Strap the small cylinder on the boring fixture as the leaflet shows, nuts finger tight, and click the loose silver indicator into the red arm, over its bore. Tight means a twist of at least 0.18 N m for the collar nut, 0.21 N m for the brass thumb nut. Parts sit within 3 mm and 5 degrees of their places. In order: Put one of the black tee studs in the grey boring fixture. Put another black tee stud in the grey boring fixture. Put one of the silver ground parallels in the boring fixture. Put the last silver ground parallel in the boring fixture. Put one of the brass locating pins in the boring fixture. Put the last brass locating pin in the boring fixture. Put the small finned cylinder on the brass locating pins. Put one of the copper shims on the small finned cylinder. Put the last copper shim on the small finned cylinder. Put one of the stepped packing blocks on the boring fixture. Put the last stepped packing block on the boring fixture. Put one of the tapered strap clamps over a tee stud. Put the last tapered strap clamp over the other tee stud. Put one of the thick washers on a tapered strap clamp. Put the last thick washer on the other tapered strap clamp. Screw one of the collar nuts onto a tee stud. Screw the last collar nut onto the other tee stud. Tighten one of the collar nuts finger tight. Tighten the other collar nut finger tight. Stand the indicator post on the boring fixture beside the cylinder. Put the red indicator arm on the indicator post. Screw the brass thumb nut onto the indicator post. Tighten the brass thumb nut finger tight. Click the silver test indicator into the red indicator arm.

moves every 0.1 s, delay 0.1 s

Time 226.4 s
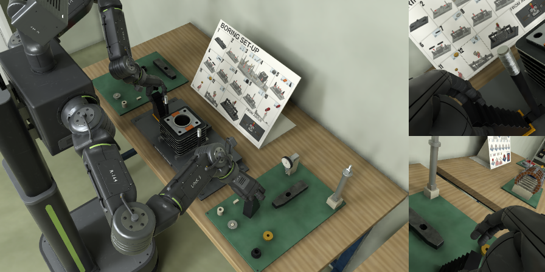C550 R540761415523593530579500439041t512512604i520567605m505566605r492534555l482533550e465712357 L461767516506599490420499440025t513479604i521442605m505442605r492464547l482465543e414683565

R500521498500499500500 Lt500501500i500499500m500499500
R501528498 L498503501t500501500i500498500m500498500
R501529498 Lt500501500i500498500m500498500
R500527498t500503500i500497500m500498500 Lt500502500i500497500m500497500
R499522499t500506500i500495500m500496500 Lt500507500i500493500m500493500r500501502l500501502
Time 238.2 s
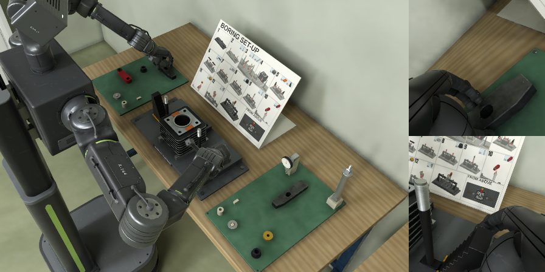C550 R510771453470587538579500561042t512512605i520566606m506566605r492534550l482533546e471709360 L461790588500600500422500438030t513482605i520440606m506440606r492466556l482468550e379707584

R499484500r500500503l500500501 Lt501489497i499507498m499506498r500500498l500499499
R499473500 Lt501482495i499512497m500511497l500500498
R499464500r500500502 Lt502480494i499513497m500511496r500500497l501500498
R498462500l500500501 Ll501500498
R498466500l500500501 L499499500r500500498l501500498
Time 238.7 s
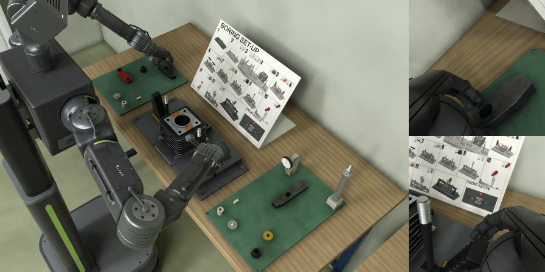C550 R511763453470587538579500561041t512513605i520566606m506566605r492534555l482533547e468709358 L461790588500600500421500438027t513480604i520441605m506440605r492466553l483467548e379707584

R498477500l500500501 L499495500r500500498l500500498
Rl501500502 L499490500r500500498l500500498
L499480499e494495501
L500471499i498512497m499510497r499500498l500500498
L499470499
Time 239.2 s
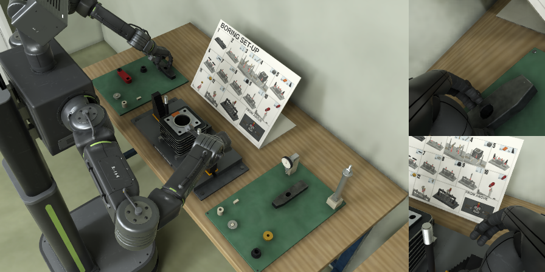C550 R510756453470587538579501561041t512513605i520566606m506566605r492534555l482533550e467708358 L461788588500600500421499439027t513480604i521441605m506441605r492466551l483467545e377705585

L499473500
L499482500r500499498l500499499
hold
hold
hold
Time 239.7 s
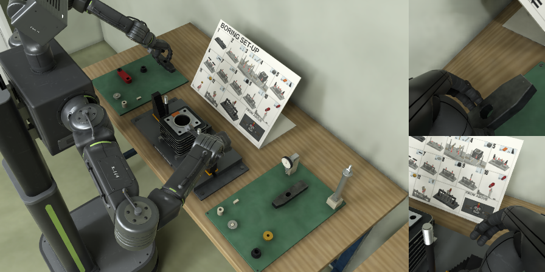C550 R510756453470587538579500561041t512513605i520566606m506566605r492534555l482533550e467708358 L461781588500600500421500438027t513480604i520441605m506441605r492465548l482466544e375703585

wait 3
L499498499
R499500499 L500498498
hold
hold
R499499499
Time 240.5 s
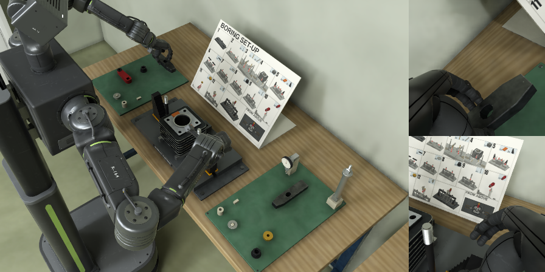C550 R510756453470587538579500561041t512513605i520566606m506566605r492534555l482533550e467708358 L461780587500600500421500439027t513480604i520441605m506441605r492465548l482466544e375703585

hold
R499499499
hold
R500496501499499499500t500498500i500502500m500502500 L499495496
R503492504497497497500 L500491490
R507484509494494494500 L501483478
R511476514490491491500 L502474463
R514469518488489489500 L503466450
